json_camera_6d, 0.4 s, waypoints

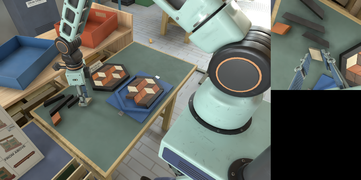R -232 37 801, -1 71 70, -10 -70 71, 39. Base. Camera 1343, 0 -70 -71
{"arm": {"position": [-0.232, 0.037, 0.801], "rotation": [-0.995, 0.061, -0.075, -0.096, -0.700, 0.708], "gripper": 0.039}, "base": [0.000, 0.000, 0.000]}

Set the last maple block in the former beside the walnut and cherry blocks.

{"arm": {"position": [-0.231, 0.031, 0.796], "rotation": [-0.995, 0.061, -0.075, -0.096, -0.700, 0.708], "gripper": 0.029}, "base": [0.000, 0.000, 0.000]}
